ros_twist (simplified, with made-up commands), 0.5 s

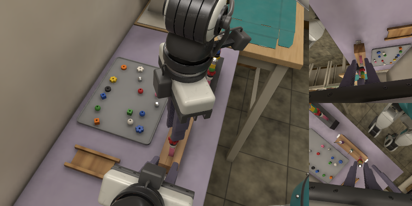R 380 -133 161, 0 0 -100, -50 87 0, 21. L 384 -72 111, -5 -70 -71, 100 -7 -1, 28. Base. Camera 355 151 605, 14 -59 -79, -96 -27 3

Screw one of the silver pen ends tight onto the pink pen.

right_twist: {linear: {x: 0.000, y: 0.000, z: 0.000}, angular: {x: 0.00, y: 0.00, z: 0.00}}
right_gripper: {position: 0.007}
left_twist: {linear: {x: 0.000, y: 0.000, z: 0.000}, angular: {x: 0.00, y: 0.00, z: 0.00}}
left_gripper: {position: 0.028}
cmd_vel: {linear: {x: 0.000, y: 0.000}, angular: {z: 0.000}}
